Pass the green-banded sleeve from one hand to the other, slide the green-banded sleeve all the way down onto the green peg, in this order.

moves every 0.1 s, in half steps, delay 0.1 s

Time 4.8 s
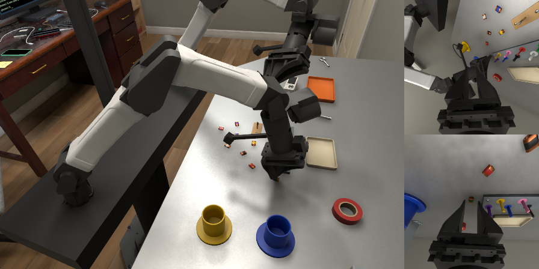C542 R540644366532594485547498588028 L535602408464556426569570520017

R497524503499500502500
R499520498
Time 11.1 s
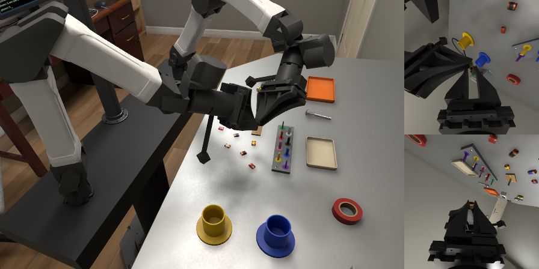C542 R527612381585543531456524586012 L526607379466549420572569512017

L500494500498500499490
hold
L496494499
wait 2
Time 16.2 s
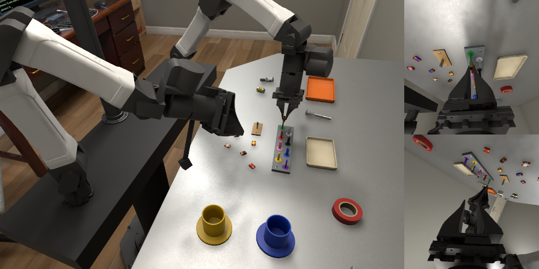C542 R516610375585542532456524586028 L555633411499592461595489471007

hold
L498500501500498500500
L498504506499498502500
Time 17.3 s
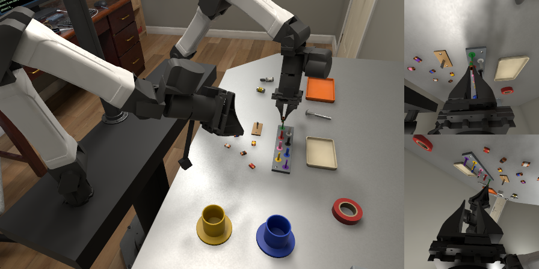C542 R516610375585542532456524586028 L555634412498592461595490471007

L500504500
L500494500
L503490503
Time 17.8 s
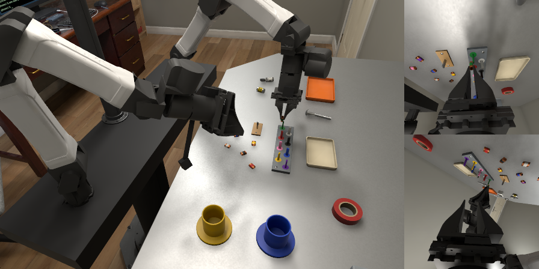C542 R516610375585542532456524586028 L554633412497592461595490471007

L505492495
hold
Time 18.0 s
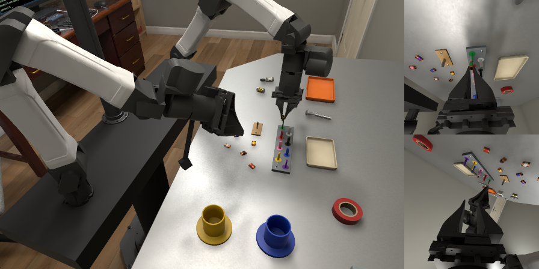C542 R516610375585542532456524586028 L555632412498592461595490471007

hold
L502502501
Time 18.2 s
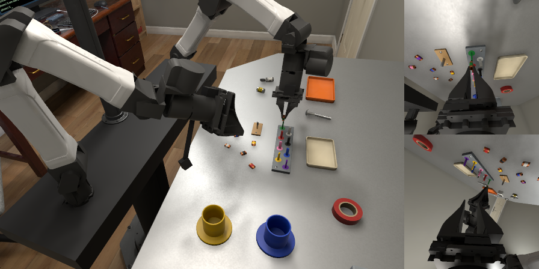C542 R516610375585542532456524586028 L555632412498592461595490471007

L502506501
L500510500
L500514500
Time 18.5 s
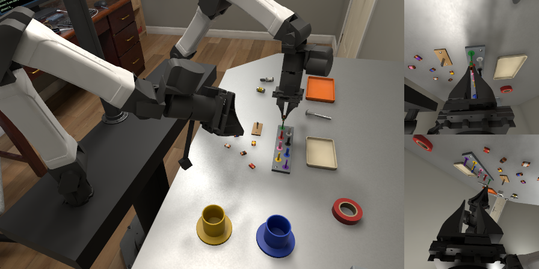C542 R516610375585542532456524586028 L555632412498592461595489471007

L501516502
L499514502
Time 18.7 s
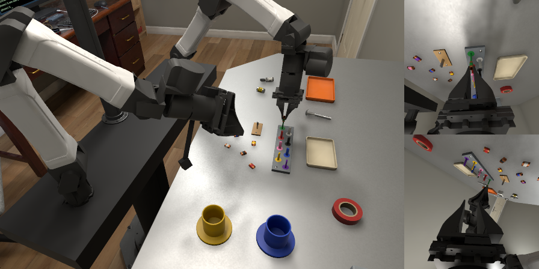C542 R516610375585542532456524586028 L555633412498592461595489471007

L498514501
L499514502
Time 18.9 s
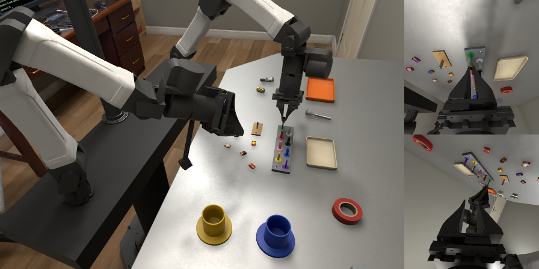C542 R516610375585542532456524586028 L555634411498592461595489471007

L501512504
hold
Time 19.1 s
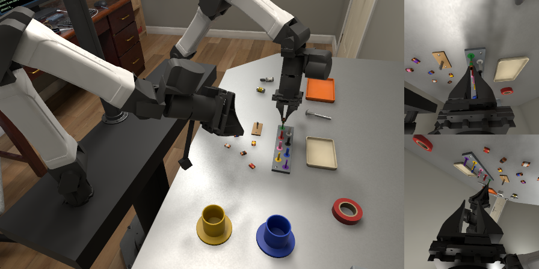C542 R516610375585542532456524586028 L555635412499592461595489471007

hold
hold
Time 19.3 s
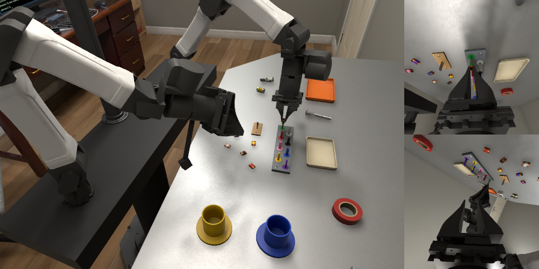C542 R516610375585542532456524586028 L555635412499592461595489471007

L499510502
L498514501
L498520499
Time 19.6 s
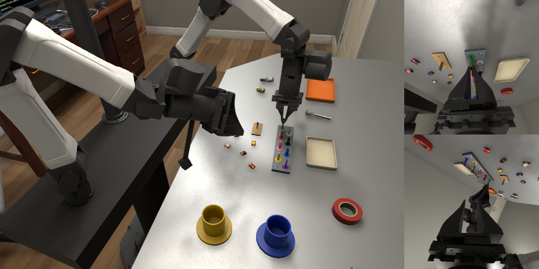C542 R516610375585542532456524586028 L555636412499592461595489471007

L501524502
L499526502
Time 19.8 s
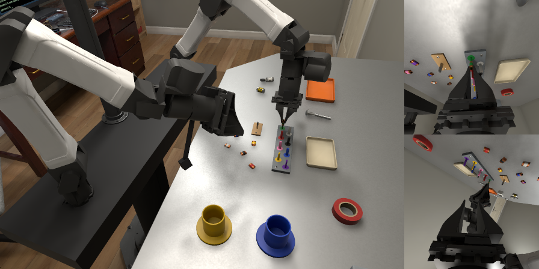C542 R516610375585542532456524586028 L555638412499592461595489471007

L498524501
L501518502
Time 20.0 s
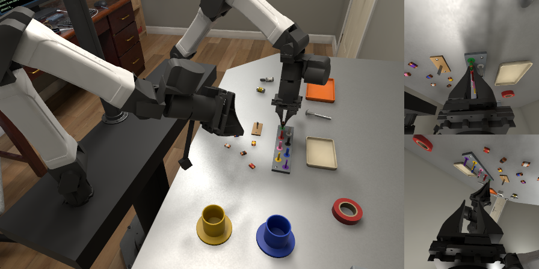C542 R516610375585542532456524586028 L555640412498592461595489471007

L498516499
hold
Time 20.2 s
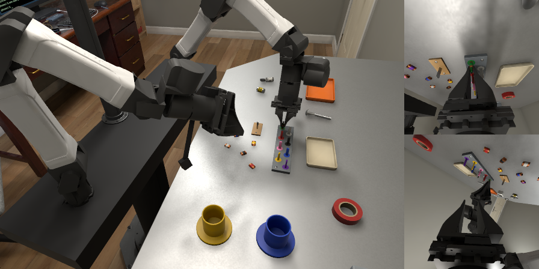C542 R516610375585542532456524586028 L555641412499592461595489471007

hold
L500508500499500502515
L498504499
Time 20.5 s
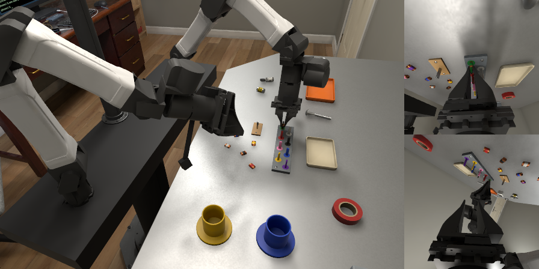C542 R516610375585542532456524586028 L555641412499592460595489471012

hold
hold
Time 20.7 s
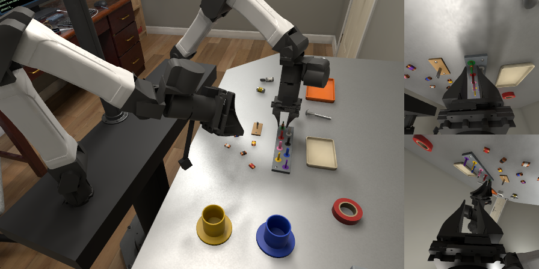C542 R516610375585542532456524586028 L555641412498592460595489471022

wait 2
L499486502
L498466508
L492442514500500500500
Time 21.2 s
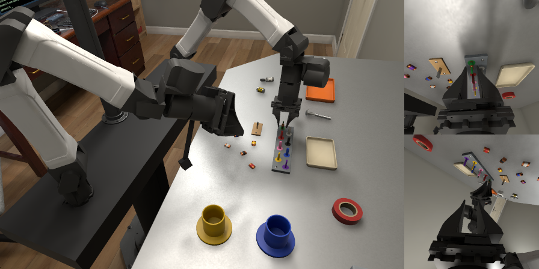C542 R516610375585542532456524586028 L555638412497592461595490471022

L486424519
L475424522
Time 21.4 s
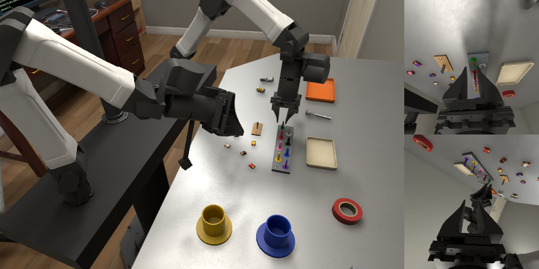C542 R516610375585542532456524586028 L553634414497592461595491471022

L467434522
L469452522
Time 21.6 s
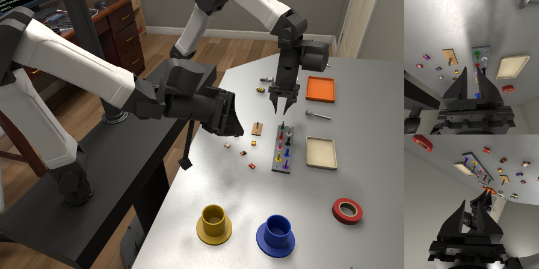C542 R516610375585542532456524586028 L550625416498592461595490471022

L478466519
L489480511
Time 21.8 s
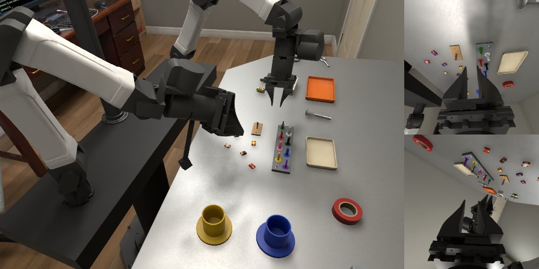C542 R516610375585542532456524586028 L548621418498592461595490471022

hold
hold
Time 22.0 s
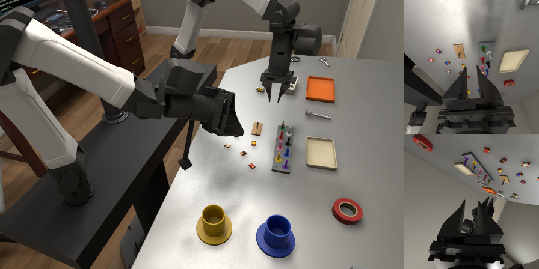C542 R516610375585542532456524586028 L547620419498592461595490471022

hold
hold
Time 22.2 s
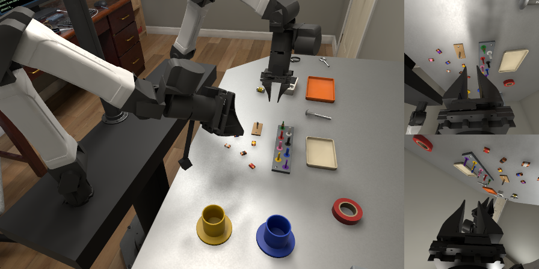C542 R516610375585542532456524586028 L547620419498592461595490471022

hold
hold
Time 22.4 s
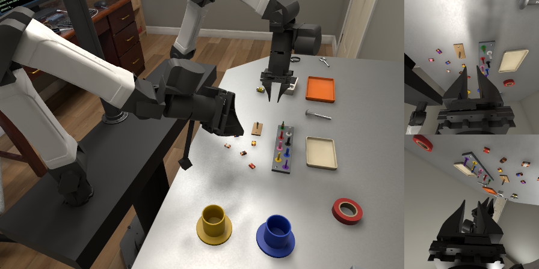C542 R516610375585542532456524586028 L547620419498592461595490471022

hold
hold
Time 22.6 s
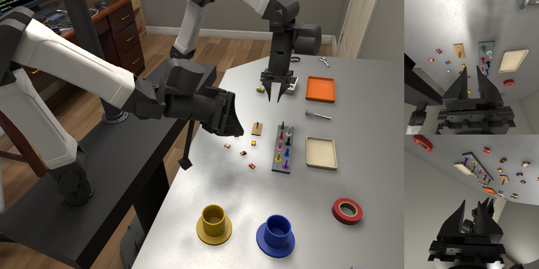C542 R516610375585542532456524586028 L547620419498592461595490471022

hold
hold
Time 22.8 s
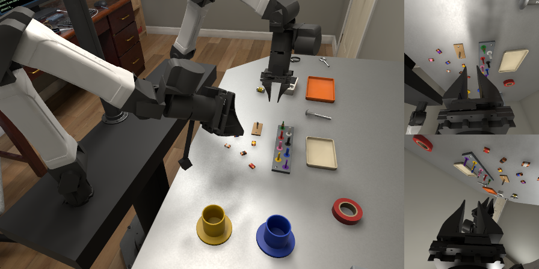C542 R516610375585542532456524586028 L547620419498592461595490471022

done
